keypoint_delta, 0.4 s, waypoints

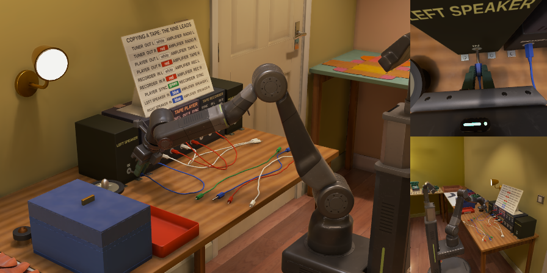R -225 882 2000, -38 88 29, 61 0 79, 13. Base. Camera 1738, 0 35 94, 100 1 0

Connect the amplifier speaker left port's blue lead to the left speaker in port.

R479500516507499511491499490
